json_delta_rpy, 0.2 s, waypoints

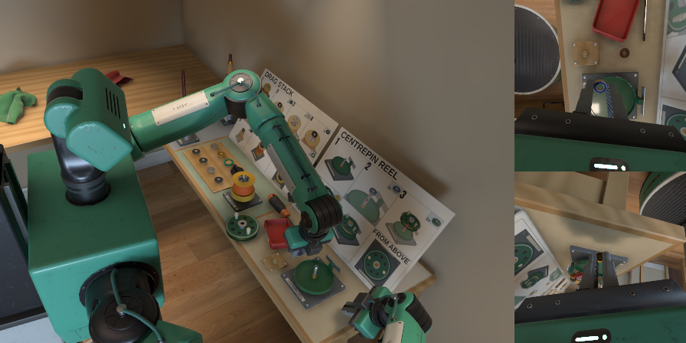R 576 -223 49, -9 64 -77, -86 -44 -27, 8. L 515 -56 106, 3 31 -95, 100 -6 1, 21. Base. Camera 85 -654 949, 34 70 -63, 92 -39 6

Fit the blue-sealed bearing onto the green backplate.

{"right": {"position": {"x": -0.1, "y": -0.1, "z": 0.1}, "grip": 0.00}, "left": {"position": {"x": 26.7, "y": -27.7, "z": -2.5}, "rotation": {"roll": -13.0, "pitch": 0.6, "yaw": 2.5}, "grip": 0.00}, "base": {"forward": 0.0, "left": 0.1, "turn_left": 0.0}}
